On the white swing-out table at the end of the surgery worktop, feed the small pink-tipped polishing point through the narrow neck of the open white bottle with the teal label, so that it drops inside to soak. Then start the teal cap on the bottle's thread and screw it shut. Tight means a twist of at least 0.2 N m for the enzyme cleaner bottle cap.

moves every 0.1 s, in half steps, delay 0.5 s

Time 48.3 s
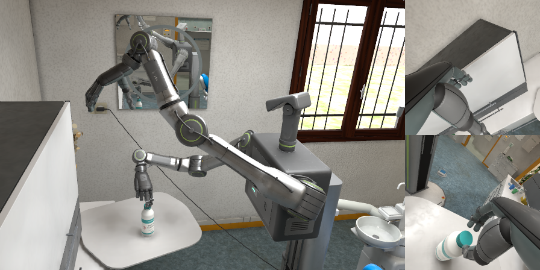C522 R441759646500600500536500407040t518527648i528585649m507585649r488548578l474546571e509718675 L427593540500600500598500519114t518513647i525376648m505376649r485375645l467377622e501601511

hold
hold
hold
hold
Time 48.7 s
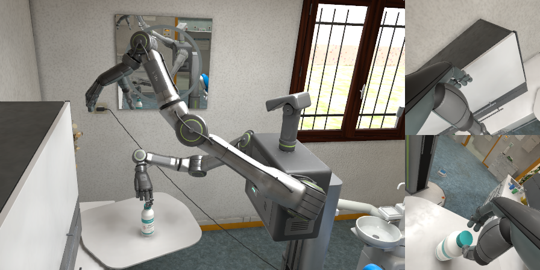C522 R441759646500600500536500407040t518527648i528585649m507585649r488548578l474546571e509718675 L427593541500600500598500519114t518513647i525376648m505376649r485375645l467377622e501601511

hold
hold
hold
hold
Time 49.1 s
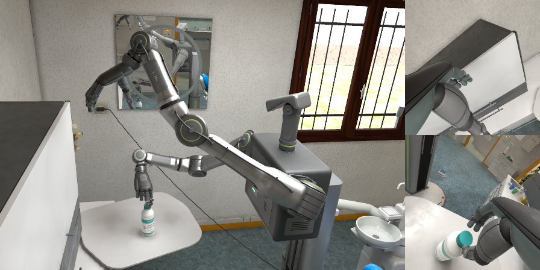C522 R441759646500600500536500407040t518527648i528585649m507585649r488548578l474546571e509718675 L427593541500600500598500519114t518513647i525376648m505376649r485375645l467377622e501601511

hold
hold
hold
hold
